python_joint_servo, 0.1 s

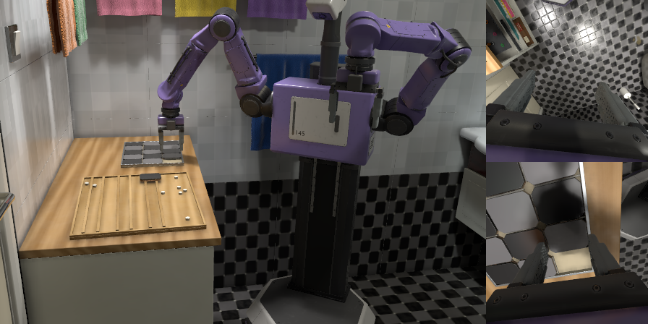R joints 162 11 -76 130 37 -43 -118, 150 -554 48, 0 0 -100, -53 85 0, 63. L joints 152 28 49 84 0 -117 77, 485 172 318, 0 0 -100, 0 100 0, 94. Torso joints 652. Base. Camera 1651 367 597, -87 -36 -33, -39 92 3
right.servo_j([2.821, 0.200, -1.329, 2.278, 0.644, -0.747, -2.062])
right.gripper.move(0.063)
left.servo_j([2.657, 0.480, 0.848, 1.459, 0.008, -2.034, 1.338])
left.gripper.move(0.094)
torso.move(0.652)
base.move(0.000, 0.000, 0.000)

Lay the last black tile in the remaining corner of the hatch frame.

right.servo_j([2.761, 0.105, -1.289, 2.269, 0.738, -0.852, -1.870])
left.servo_j([2.655, 0.480, 0.848, 1.460, 0.006, -2.032, 1.338])
